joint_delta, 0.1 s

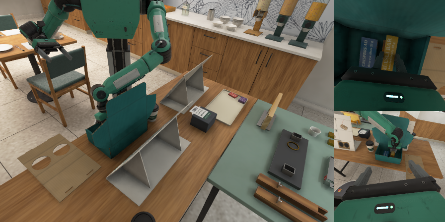R joints -21 40 20 143 -101 62 -43, 406 -249 1111, 56 69 -45, 83 -50 26, 110. L joints 69 4 -100 62 -124 77 112, 679 10 854, 25 24 -94, 70 -71 0, 33. Torso joints 763. Base. Camera 1345 119 1529, -76 17 -63, 15 99 8

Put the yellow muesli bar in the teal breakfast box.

L486492494478491482497495 B500500500
